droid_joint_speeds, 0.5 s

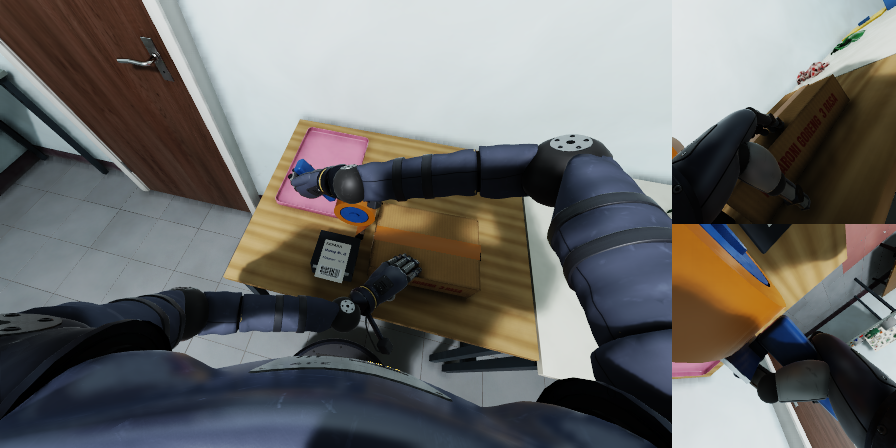R joints 77 10 -111 90 19 -33 -46, 576 131 233, 92 31 -22, -38 62 -69, 0, tips 72 36 79, 20 34 72, 6 49 73, -10 51 68, -12 28 74. L joints 20 16 -87 90 -51 -35 85, 357 -140 56, 37 -38 -85, -60 60 -53, 96, tips 15 12 123, 21 -104 125, 4 -106 125, -13 -107 121, -28 -104 102. Torso joints 844. Base. Head 7 60. Camera 116 10 758, 49 6 -87, 12 -99 0

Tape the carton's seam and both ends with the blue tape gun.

[0.23, -0.09, -0.04, 0.03, 0.32, -0.07, -0.08, 1.00, 0.000, 0.000, 0.000, 0.000, 0.000, 0.000, 0.000, 0.000, 0.000, 0.000, 0.000, 0.000, 0.000, 0.000, 0.000, 0.00, 0.00, 0.00, 0.00, 0.00, 0.00, 0.00, 0.09, 0.000, 0.000, 0.000, 0.000, -0.002, -0.002, 0.000, 0.000, 0.000, 0.000, 0.000, 0.000, 0.000, 0.000, 0.000, -0.001, 0.000, 0.000, 0.000, 0.00, 0.00]
